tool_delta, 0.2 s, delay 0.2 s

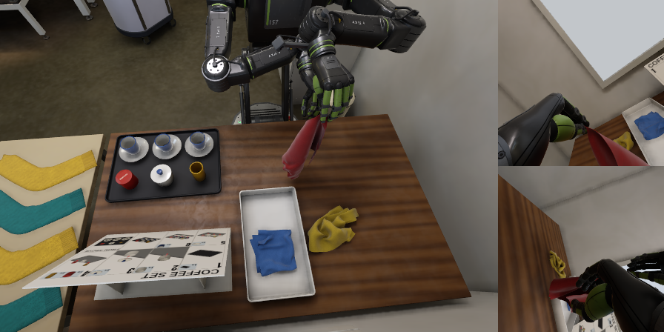R 208 602 490, -26 76 -59, 62 -34 -71, 24, tips 15 27 124, 21 66 126, 4 66 125, -13 67 122, -28 70 109. L 193 447 362, 12 83 -54, -17 55 81, 0, tips 13 -44 125, 22 -51 126, 5 -51 127, -13 -47 122, -27 -49 110. Base. Camera 802, 1 90 44, 100 -1 0

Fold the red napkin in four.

R500500500500500500499t500500500i500500500m500500499r500501500l500500500 L500500500500500500501t505476490i497515494m500509495r500500500l500500500 B500500500
